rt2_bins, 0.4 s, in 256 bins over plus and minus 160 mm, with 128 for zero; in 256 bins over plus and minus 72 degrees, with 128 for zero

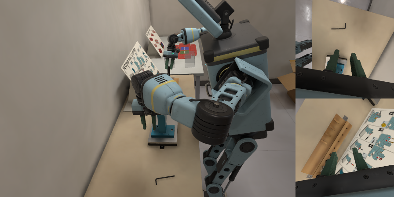R 341 -463 198, 17 32 -93, 63 69 35, 40. L 365 342 290, 0 0 -100, 100 0 0, 30. Base. Camera 208 1034 851, 18 -84 -52, -98 -15 -11

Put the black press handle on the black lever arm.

0 137 52 118 136 154 59 162 128 128 128 128 128 128 186 128 128 128
